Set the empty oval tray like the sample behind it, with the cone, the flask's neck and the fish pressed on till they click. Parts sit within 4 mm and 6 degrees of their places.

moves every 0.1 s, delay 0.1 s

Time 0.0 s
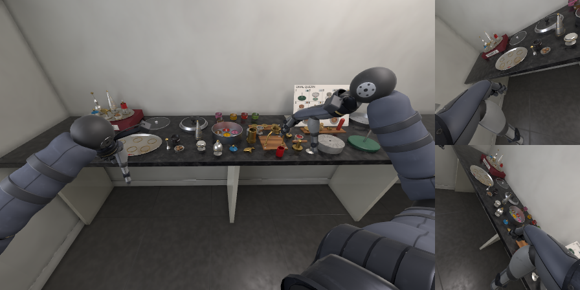C536 R566573359500600500445500583096t515488623i521606624m504606625r487607622l472604602e619579296 L425593345500600500555500417096t515512623i521394624m504394625r487393622l472396602e398575261 E467535

hold
R500497500 L500497500
R500490500e500491500 L500490500e500491500
R500482500e500482500 L500483500e500482500
R500479499e500479499 L500479499e500479499
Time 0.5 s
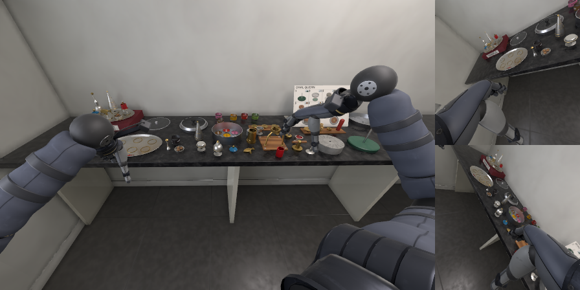C536 R566573359500600500445500583096t515488623i521606624m504606625r487607622l472604602e619580296 L425592345500600500555500417096t515512623i521394624m504394625r487393622l472396602e398576261 E467535

R500482499e500481499 L500482499e500481499
R500488499e500487499 L500488499e499487499
hold
hold
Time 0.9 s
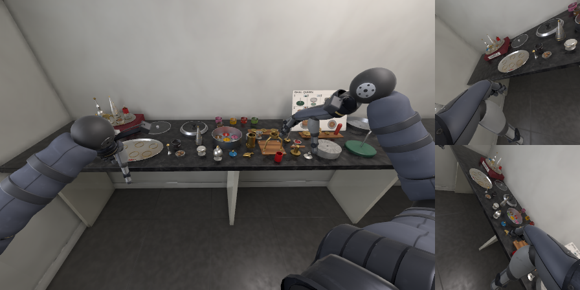C536 R566574359500600500445500583096t515488623i521606624m504606625r487607622l472604602e619579296 L425593345500600500555500417096t515512623i521394624m504394625r487393622l472396602e398575261 E467535

hold
hold
hold
B501500500
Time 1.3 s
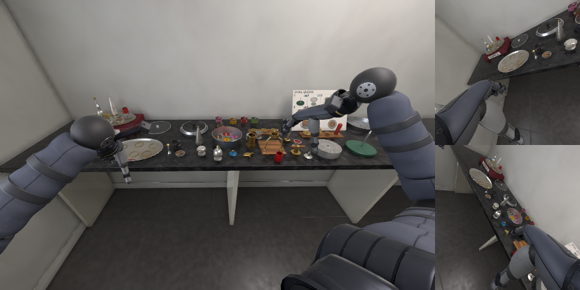C536 R566574359500600500445500583096t515488623i521606624m504606625r487607622l472604602e619579296 L425593345500600500555500417096t515512623i521394624m504394625r487393622l472396602e398575261 E467535

B507500498
B515500496
B523500494
R497501504 B531500492
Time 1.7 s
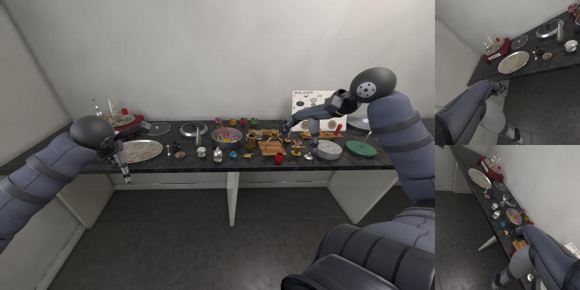C536 R566573359500600500445500583096t515488623i521606624m504606625r487607622l472604602e618579297 L425592345500600500555500417096t515512623i521394624m504394625r487393622l472396602e398575262 E467535

B538500489
B545499487
B551499486
B557499486
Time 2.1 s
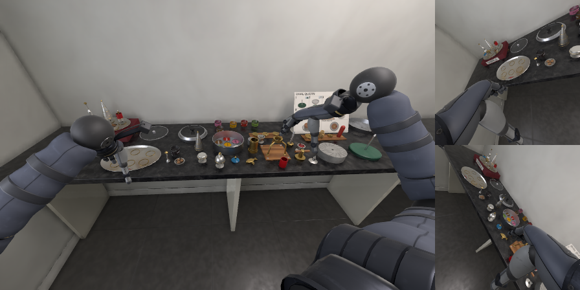C536 R566573359500600500445500583096t515488623i521606624m504606625r487607622l472604602e620579295 L425593345500600500555500417096t515512623i521394624m504394625r487393622l472396602e399575258 E467535

L499501502 B562499485
B566499483
B568499483
B570499482
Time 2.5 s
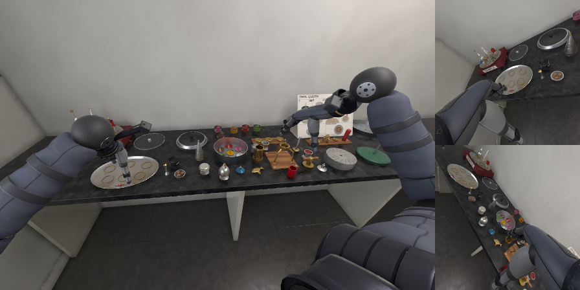C536 R566573359500600500445500583096t515488623i521606624m504606625r487607622l472604602e621579294 L425593345500600500555500417096t515512623i521394624m504394625r487393622l472396602e400575257 E467535

B571499481
B571499481
B570499481
B569499482
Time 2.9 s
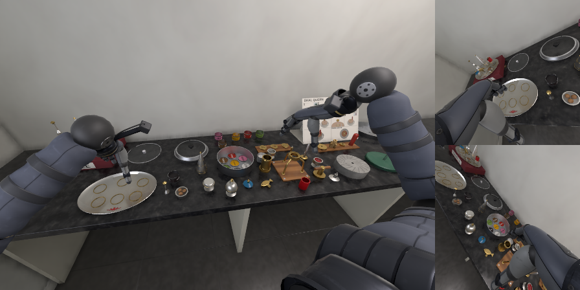C536 R566573359500600500445500583096t515488623i521606624m504606625r487607622l472604602e620579294 L425593345500600500555500417096t515512623i521394624m504394625r487393622l472396602e400575257 E467535

B566499483
B562499484
B557499485
B552499486
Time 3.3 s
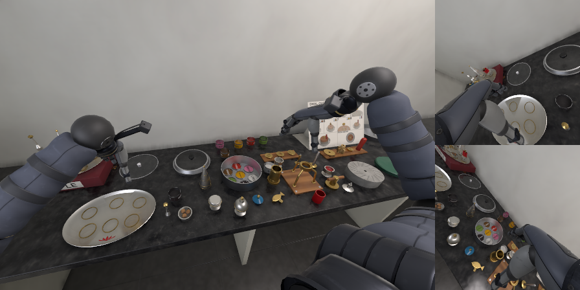C536 R566574359500600500445500583096t515488623i521606624m504606625r487607622l472604602e619579296 L425593345500600500555500417096t515512623i521394624m504394625r487393622l472396602e399575260 E467535

B546499488
B539499490
B532499493
B524499495
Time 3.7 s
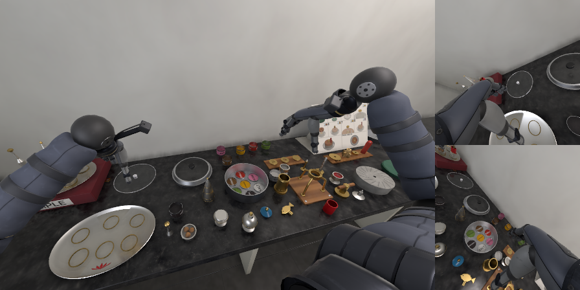C536 R566574359500600500445500583096t515488623i521606624m504606625r487607622l472604602e620579294 L426593344500600500555500417096t515512623i521394624m504394625r487393622l472396602e400575258 E467535

B516500498
B507500499
hold
hold
